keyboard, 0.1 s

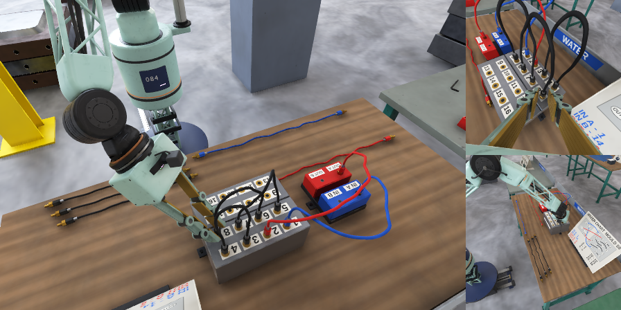R -65 574 304, 55 81 -20, -33 -1 -94, 26. Base. Camera 721, -2 73 68, 100 3 0

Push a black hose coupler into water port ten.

> a4 r2 w1
